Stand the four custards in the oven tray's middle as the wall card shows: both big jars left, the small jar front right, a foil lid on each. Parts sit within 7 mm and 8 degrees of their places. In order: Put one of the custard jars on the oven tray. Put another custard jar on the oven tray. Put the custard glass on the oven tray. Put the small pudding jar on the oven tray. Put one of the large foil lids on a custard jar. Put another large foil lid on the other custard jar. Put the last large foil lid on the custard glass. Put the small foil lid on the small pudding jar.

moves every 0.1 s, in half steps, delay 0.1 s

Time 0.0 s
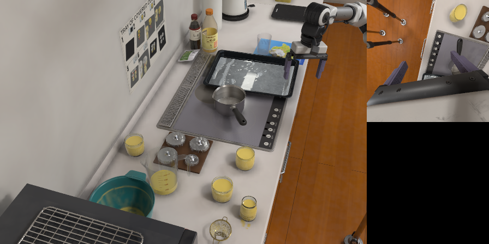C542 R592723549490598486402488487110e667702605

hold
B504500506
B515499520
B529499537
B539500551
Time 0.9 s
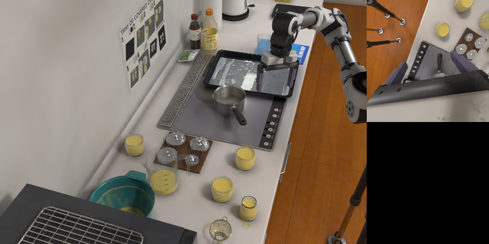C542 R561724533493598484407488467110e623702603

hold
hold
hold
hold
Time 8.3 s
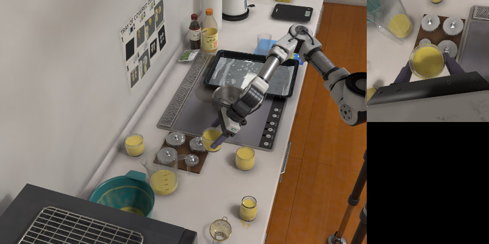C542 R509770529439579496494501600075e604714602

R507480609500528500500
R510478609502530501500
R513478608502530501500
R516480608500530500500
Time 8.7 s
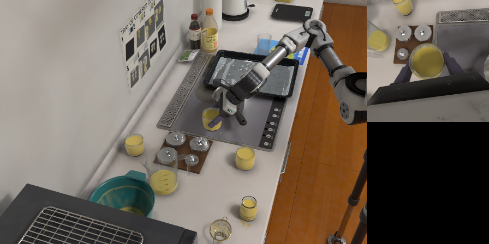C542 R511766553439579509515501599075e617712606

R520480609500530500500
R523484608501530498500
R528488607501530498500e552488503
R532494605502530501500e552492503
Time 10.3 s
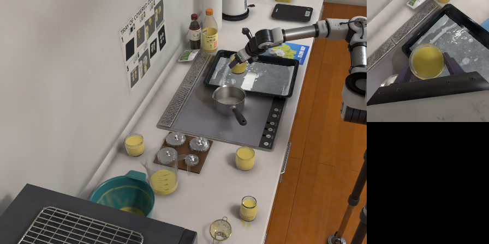C542 R546765640462579548578500562075e660715607

R522508531
R512502514
hold
hold
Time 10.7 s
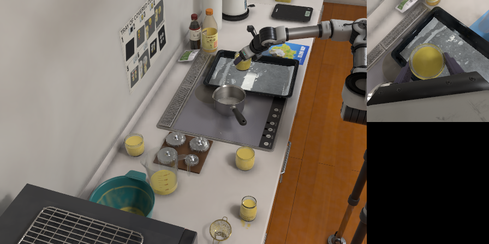C542 R550767646463579549580500560075e662716607

R498498499
hold
hold
hold
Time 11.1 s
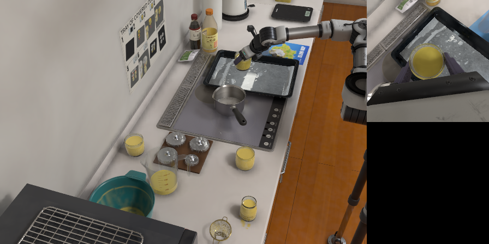C542 R550767646463579549580500560075e662716607

hold
hold
hold
hold
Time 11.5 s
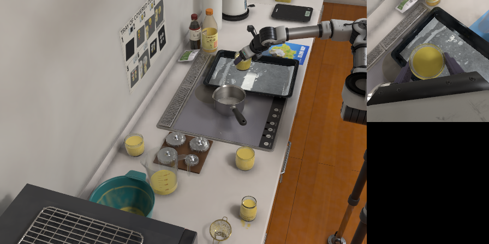C542 R550767646463579549580500560075e662716607

hold
hold
R496520505502502501500
R492544511
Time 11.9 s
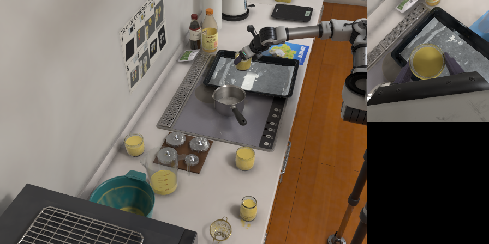C542 R550767646463579549580500560075e662717607

R490558510
R494558505
R499548502
R500534500
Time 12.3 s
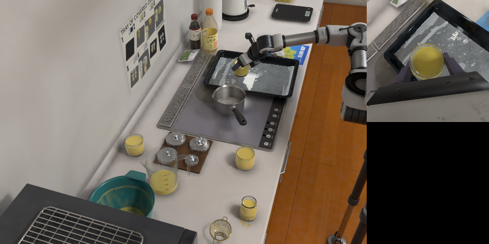C542 R549780648463579550580500559075e660723609

R501524498
R501520498500500500514
hold
R500502500
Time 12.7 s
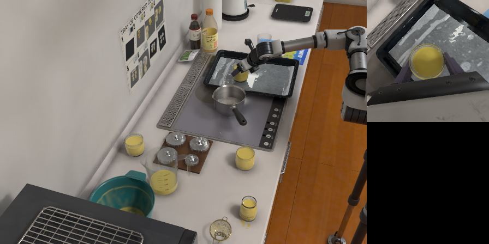C542 R549785648463578550580500559075e659726610

hold
hold
hold
hold
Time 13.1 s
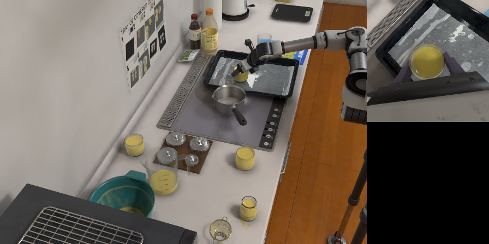C542 R549785648463579550580500559088e659726610

hold
hold
hold
hold
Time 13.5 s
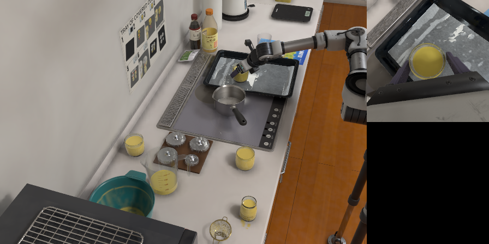C542 R549785648463579550580500559089e659726610

hold
hold
hold
hold
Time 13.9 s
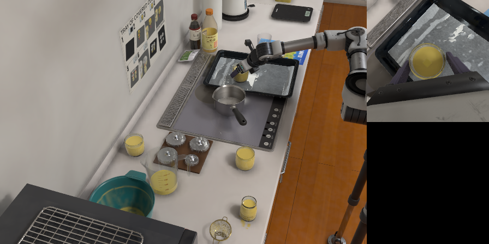C542 R549785648463579550580500559089e659726610

R500478500
R498454499
R496430495
R487420488500498500510e491452491
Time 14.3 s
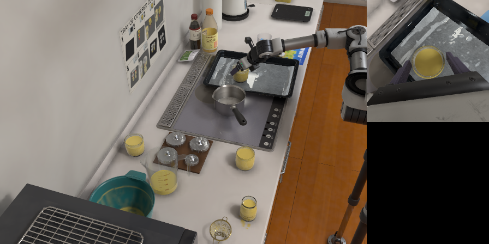C542 R548779648463579550580500559089e660721609

R464436464500494500500
R440462439500490500500
R427486424502488501500
R423498422502486501500
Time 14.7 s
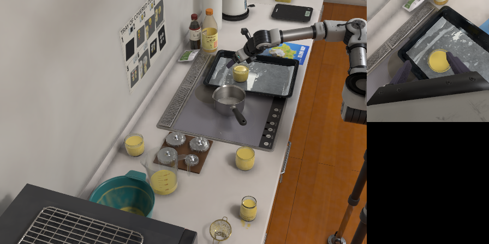C542 R539767638460578548577500564099e651715609

R422504421500484503500
R423506422500482503500
R424508420502480501500
R423506419502480501500
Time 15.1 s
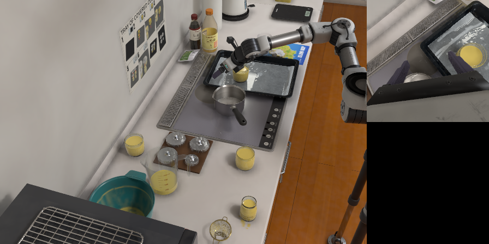C542 R522768621454577543569500573099e636716610

R423506419500480503500e429502495
R424506420500480503500
R424504420500478503500
R423506419500476503500
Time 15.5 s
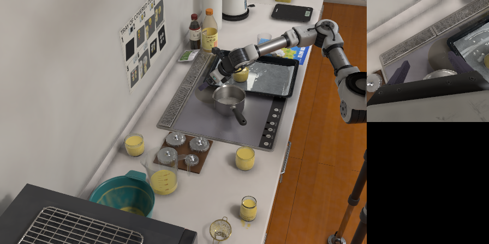C542 R505769603447576536557501582099e621717609

R423506419500476503500
R424506420500476503500
R424504420500478503500
R424506420500478503500
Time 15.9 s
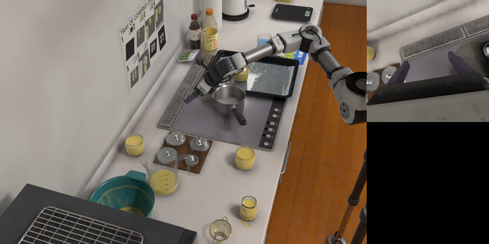C542 R488770586440575526541501591099e605720605

R424506417502478501500
R426506419502478501500
R426504419500478503500e429510458
R424504420500480503500e430512454
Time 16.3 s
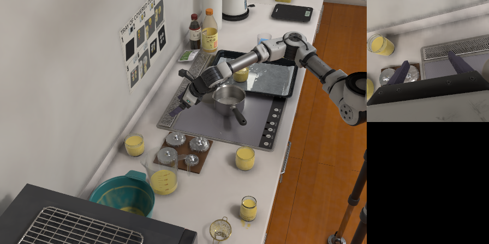C542 R471772568436575517526500597099e589723597

R424504420500482503500e430516449
R426506419500482503500e436514446
R426508421500484503500
R428506423500486503500
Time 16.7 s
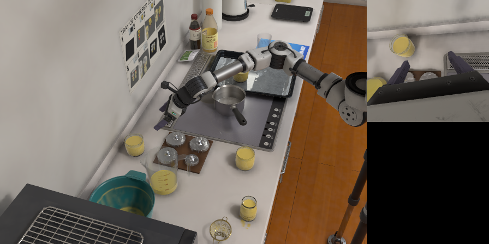C542 R454773551433574508512500599099e573727584

R435508430500488503500
R444508442500490503500
R459508458500494500500
R473506473500496500500
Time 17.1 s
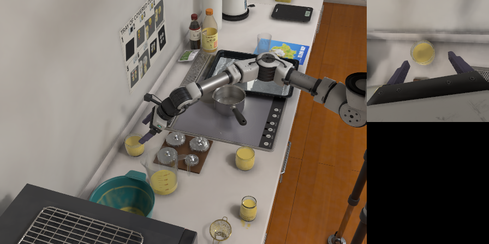C542 R441775536432573502503500600099e563730572

R487502488
hold
hold
hold
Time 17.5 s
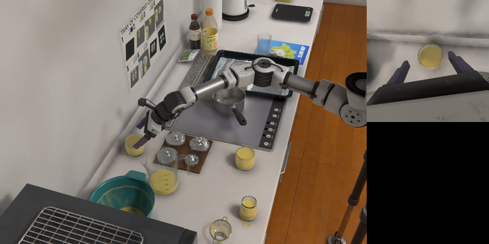C542 R438775534432573502502500600099e561731570

hold
R485512507
R472526512
R473540507
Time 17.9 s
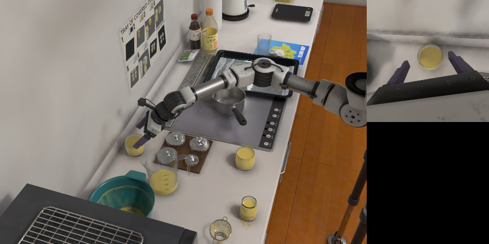C542 R436777535432573502502500600099e560733567

R483544503
R491538499
R494528501
R497516500
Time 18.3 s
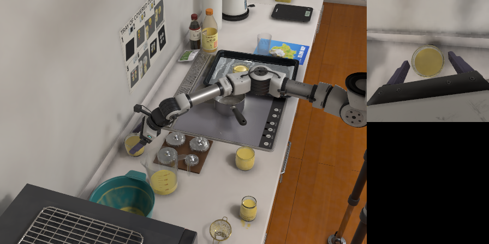C542 R433785535432573501502500600099e558738565

hold
R500500500
R500498500500500500460
R500500500500500500460
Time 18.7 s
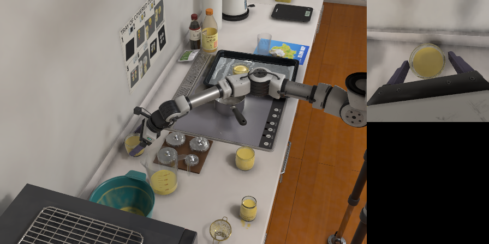C542 R433787536432573502502500600099e558738565

R500500500500500500460
R500500500500500500460
R500500500500500500460
R500500500500500500490
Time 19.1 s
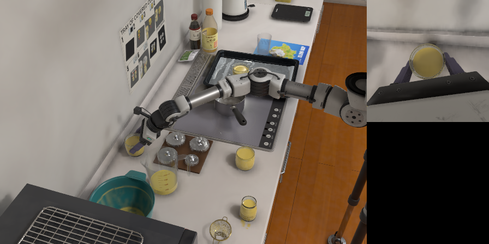C542 R433787536432573502502500600074e558738565

R500500500500500500490
R500500500500500500490
hold
hold
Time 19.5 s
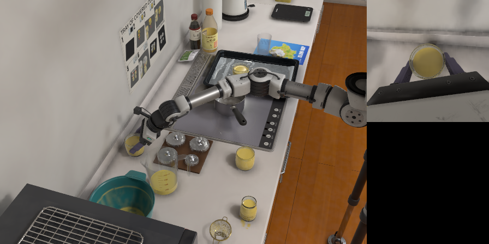C542 R433787536432573502502500600074e558738565

hold
hold
R506482505
R518464513500502500500
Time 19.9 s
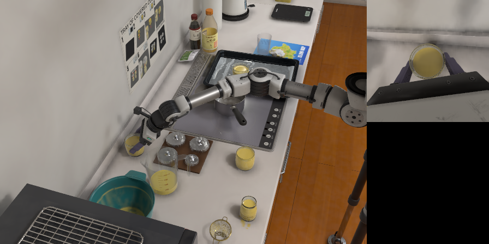C542 R433787536432573502502500600074e558737565

R538450530500506503500
R557450544500508503500
R572460557500510500500
R579470562498512499500
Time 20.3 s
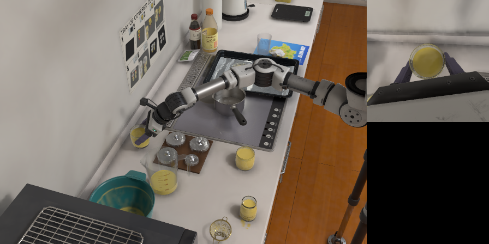C542 R442777543431572505507500600074e568730578

R582474564500516500500
R585476564500518500500
R586476565500518500500
R585476567500518500500
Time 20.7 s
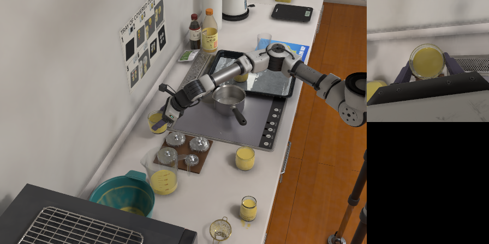C542 R460772557432572513519500598074e583724592

R585476567500520500500e573470546
R585478567500522500500e575466540
R585478567500522500500
R585478567498522499500
